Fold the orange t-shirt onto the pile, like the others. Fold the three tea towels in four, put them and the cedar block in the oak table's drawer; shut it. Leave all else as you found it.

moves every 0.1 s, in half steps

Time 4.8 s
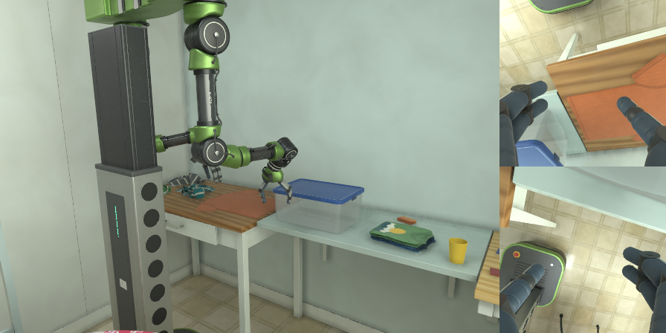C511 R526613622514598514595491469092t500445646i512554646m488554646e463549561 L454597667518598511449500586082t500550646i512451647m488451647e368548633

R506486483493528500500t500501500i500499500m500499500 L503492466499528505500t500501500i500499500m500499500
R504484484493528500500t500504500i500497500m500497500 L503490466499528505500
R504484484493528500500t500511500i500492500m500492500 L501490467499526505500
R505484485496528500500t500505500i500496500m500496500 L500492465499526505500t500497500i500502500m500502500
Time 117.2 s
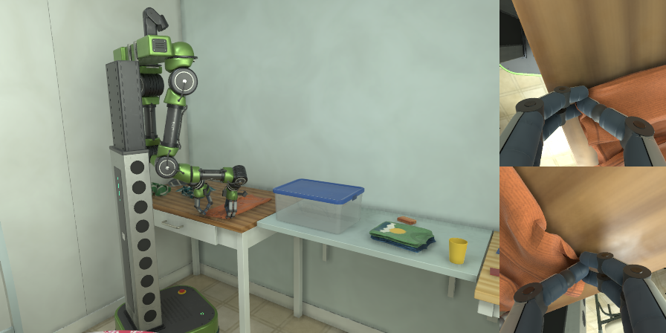C511 R470652685487599495543501410000t500498641i512505644m488504644e404578647 L437652703506600504583493556000t500502640i512497643m488493644e361581752

R490492499480518502500i500496498m500495498 L495492503488498512500
R491488501479520501500t500504499 L495488503488498512500
R489486502479520501500t500503499 L494486506488498512500
R489484502479520501500 L496482505488496512500i500510495
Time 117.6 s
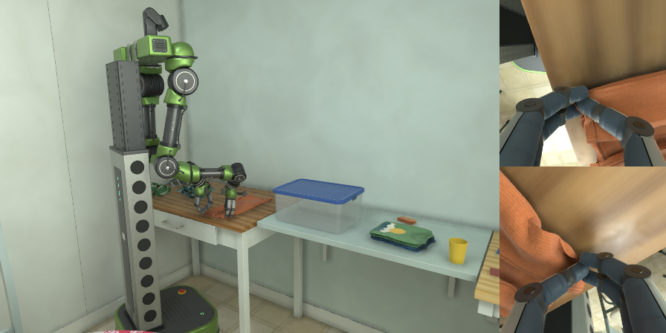C511 R468650685485598485533491406000t500498642i512505644m488504645e404578645 L436650704500600498582502557000t500502640i512498643m488493644e360581753

R489482502479520501500t500504499 L496480505489496513500
R490478503482520501500 L496478505490498511500
R490474503485518502500 L497476507492498510500t500487493
R490470503488518500500t500506497i500493498m500492497 L497470507492498507500
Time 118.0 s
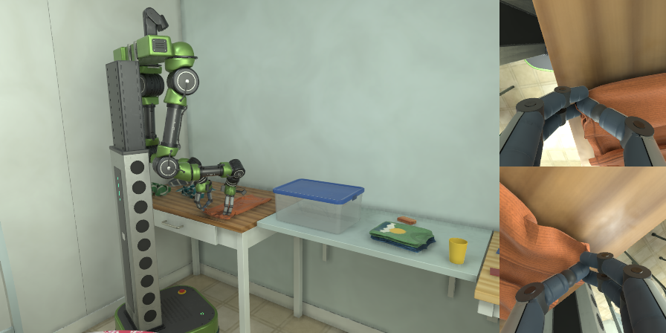C511 R467647685482596477523481404000t500499642i512505644m488505645e405578643 L436647704493599492581510558000t500502640i512498643m488494644e359581753

R490466503489518502500t500509495i500491497m500490496 L499466510494498506500m500515493
R490462503491518501500t500511493i500489495m500488494 L499460510494498506500i500511495
R491458505489518502500t500513492i500487494m500486493 L500458512496498505500
R493464504491514501500t500515491i500486493m500485492 L502464511496498505500
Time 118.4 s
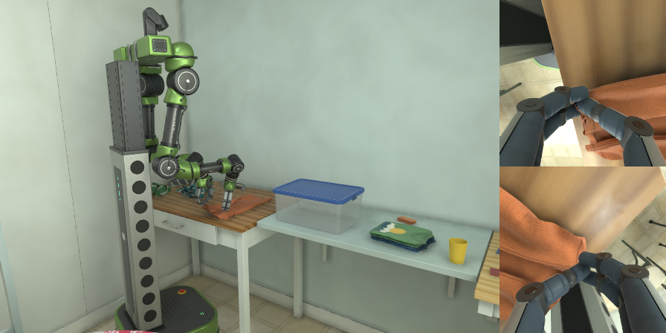C511 R465641686479594473513476404000t500500641i512504644m488503645e405578642 L436641706490599488580515558000t500502640i512498643m488494644e358581753

R495476503t500513492i500487493m500486493 L501476506
Rt500507496i500493496m500491496 Lt500486493
Rt500501500i500498499m500497499
Rt500495502i500503501m500501501
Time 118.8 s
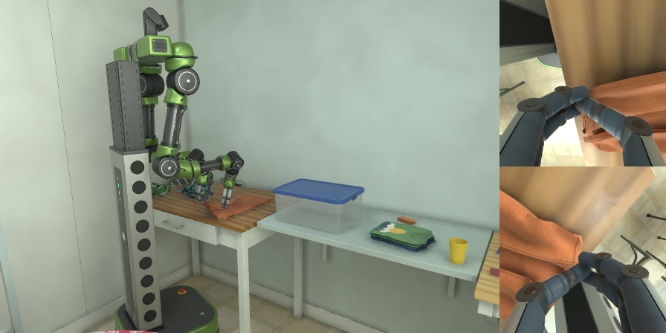C511 R465638686477593472510473404000t500498642i512505645m488504645e405578641 L436638707489598487579517559000t500502640i512498643m488493645e357581753

Rt500494503i500504502m500503501 Lt500486492i500512494m500516492
Rt500495502i500503501 L498502501m500517492
R502500499503496498500t500495502i500503501m500503501 L497510499502500499500
R503500498506494499500t500493502i500504501m500506501 L496518498502502496500
R505502497508490498500t500491502i500506501m500508501 L495524496504502495500
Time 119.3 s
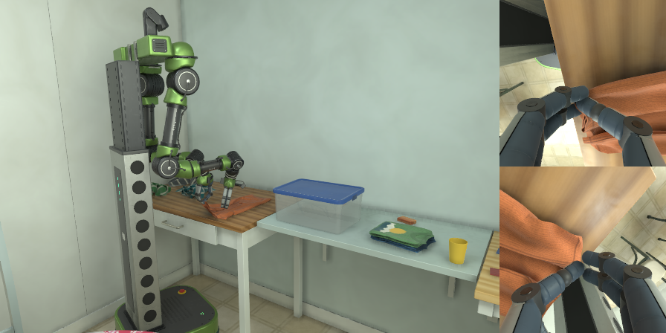C511 R465638686478594473511475404000t500492644i512508646m488507646e405577642 L436639707489599488579516559000t500502640i512498643m488494645e357581753

R502502496511488498500t500493501 L494526494506502494500
R502502496511488498500t500494500i500506500m500506500 L494528494506502494500
R504502495511488498500t500496500m500504500 L494528494506502494500
R505500497510488497500t500496501i500504500m500504500 L495528496504502495500
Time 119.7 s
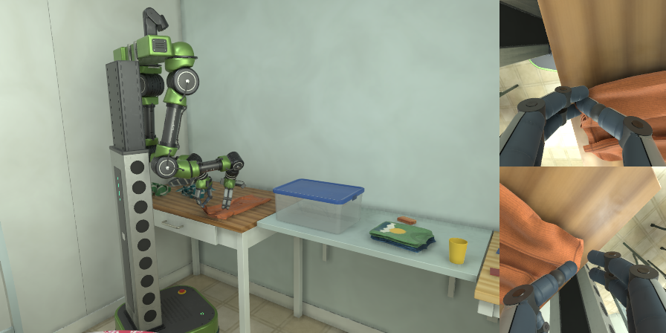C511 R466638686481595477517480404014t500484645i512515647m488515647e403577642 L435644706492599491581512558000t500502640i512498643m488494645e358580753

R505502497510488497500t500496501i500504500m500504500 L495528496504502495500
R505502497510488497500t500496500i500504500m500504500 L494528494504504495500
R503502498508490498500 L496526493506504494500
R502500499506492499500 L497518495
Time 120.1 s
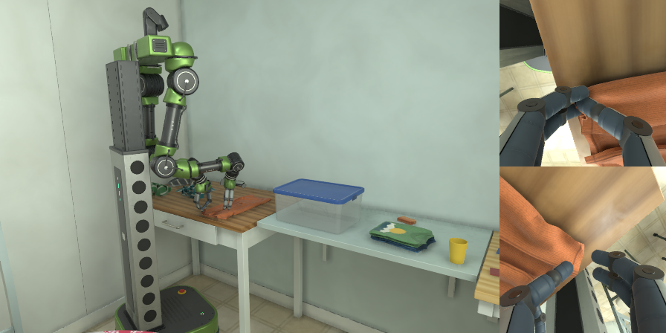C511 R467639685484597480523484404021t500480646i512519647m488519647e402577643 L435648705494600493582509557000t500502640i512498643m488494645e358580754

hold
hold
L498500501
L498500501
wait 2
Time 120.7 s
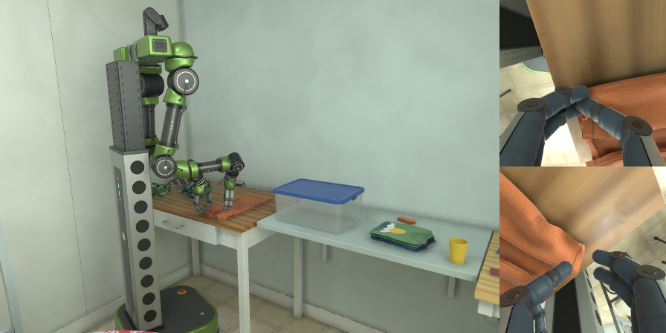C511 R467639685484597482525486404023t500479645i512520647m488520647e402577643 L435650705496600495582507557000t500502640i512498643m488494645e358581754

R500508500506490499500
R501516502512480497500t500499500i500501500m500501500
R501522502517472497500
R501524502519470496500
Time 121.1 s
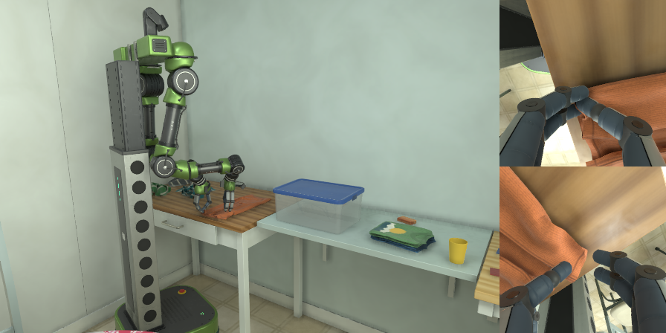C511 R468641685487598487535492407025t500478645i512520647m488520647e402577644 L435650705495600495582507557000t500502640i512498643m488494645e358581754

R501524502519468496500
R501526502519470496500
R499528498514478496500
R498530497
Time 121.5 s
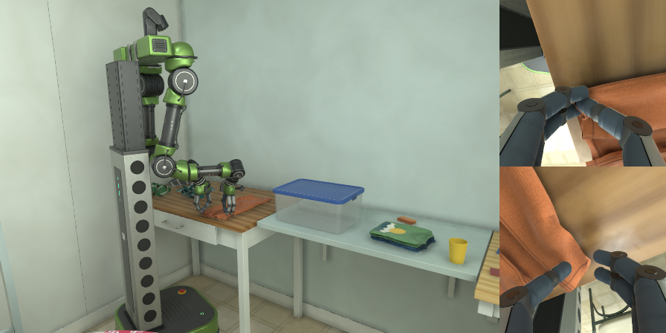C511 R468646686491599494549500413025t500478645i512520647m488520647e401577645 L435650705495600495582507557000t500502640i512498643m488494645e358581754

R496530498
R496526498
R497520499
R499514498
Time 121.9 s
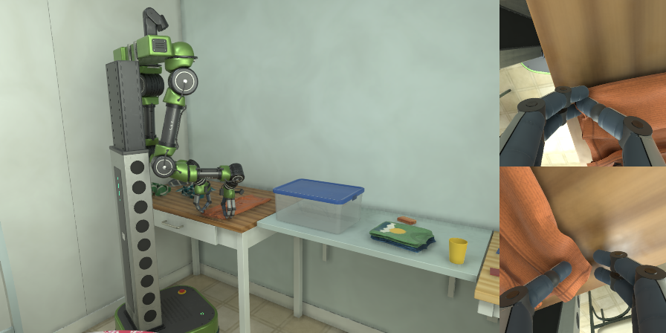C511 R468650685491600495550500413025t500478645i512520647m488520647e401577646 L435650705495600495582507557000t500502640i512498643m488494645e358581754

R500510500
R500506500
R498504501
hold
R499504498
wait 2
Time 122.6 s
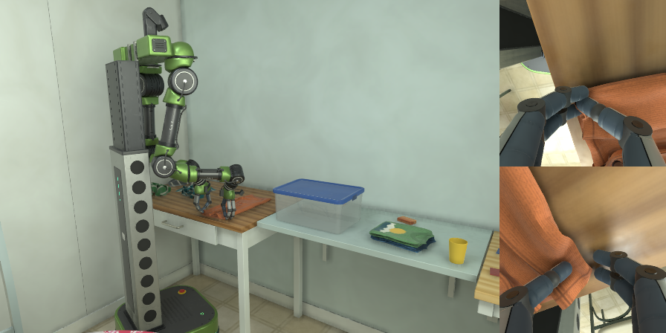C511 R468651685491600495550500413025t500479645i512520647m488520647e402577646 L434650705496600495582507557000t500502640i512498643m488494645e358580754

Rt500500501
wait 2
R498504501t500502499i500498499m500497499
R497502502t500509497i500492498m500491497
R496502505t500501500i500499500m500498500
R496502505t500507498i500495498m500495498
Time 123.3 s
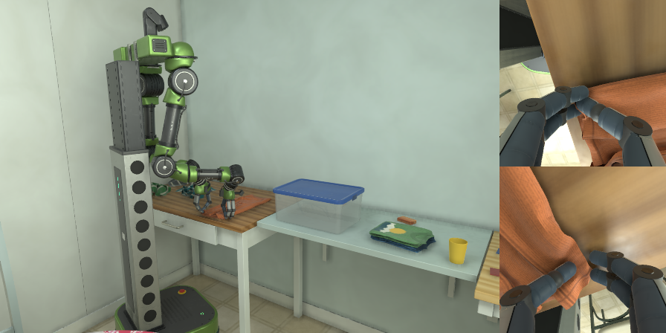C511 R468651686491600495550500413015t500483644i512516646m488516646e402577646 L435650705495600495582507557000t500502640i512498643m488494645e358581754

R496500505t500514494i500489496m500489496
R496500505t500522489i500482493m500482493
Ri500484494
Rt500512495i500488496m500489496
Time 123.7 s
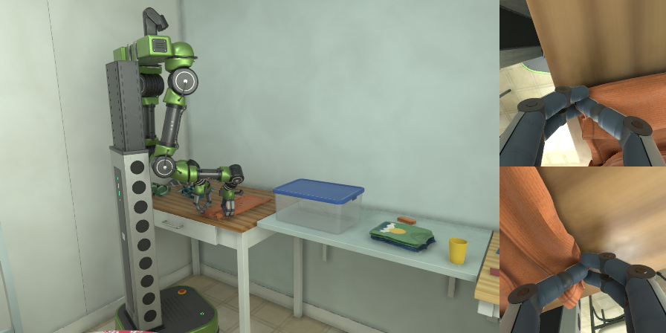C511 R467651687491600495550500413000t500497638i512506642m488506643e402577645 L435650705495600495582507557000t500502640i512498643m488494645e358581754

Rm500489496
hold
Rt500512494i500489495m500488495
Ri500488495
Rm500487495
Rt500512494m500487494
Rt500513493i500488494
Ri500488494
Rm500487494
R498500501498500501500
R497498499497504502500 L500498500498498501500
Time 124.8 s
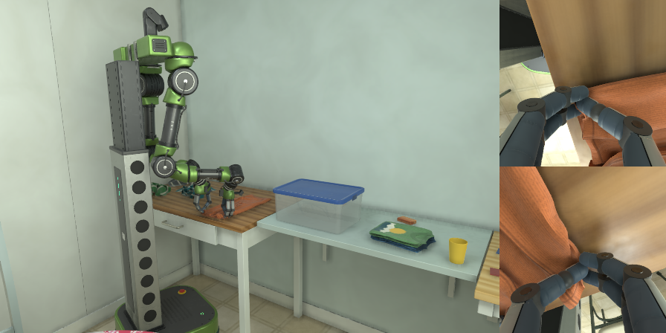C511 R467651687491599495550500413000t500497640i512505643m488505644e402577645 L435650705495600495582507557000t500502640i512498643m488494645e358581754

R497496499492508502500t500514493
R496492498489512504500 L500496500
R496490498486514504500i500487494m500486493 L499494503498498501500
R496486498487514505500 L499490503
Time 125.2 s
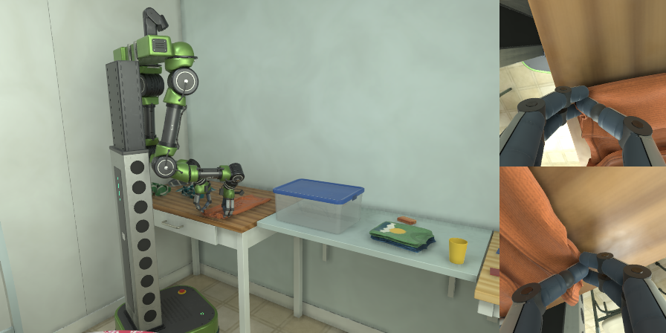C511 R467650686488599489544495410000t500498640i512504644m488505644e403577645 L435649705495600494581508558000t500502640i512498643m488494645e358581753

R497486499486512504500t500514492 L499488503498498504500
R497484499487512505500i500488494m500485493 L499488503
R498482501487514505500 L499486503498498504500
R498478501489516504500 L500484504497498502500
